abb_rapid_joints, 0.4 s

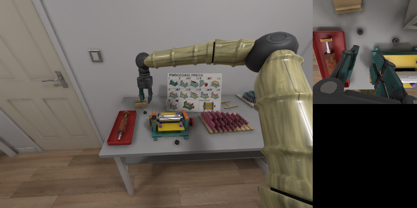R joints 125 20 67 94 122 80 80, 728 40 165, 0 0 -100, -29 -96 0, 37. Torso joints 463. Base. Camera 139 -4 511, 83 -3 -55, -4 -100 0
MoveAbsJ [124.7,20.5,66.6,93.7,122.3,79.9,80.1], vmax, fine, tool0;
g_MoveTo 37.5;
Set_torso [462.6];
Set_base [0.0,0.0,0.0];

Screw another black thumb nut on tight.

MoveAbsJ [114.5,18.7,70.1,88.3,113.8,79.7,36.0], vmax, fine, tool0;
Set_base [0.1,0.0,0.0];
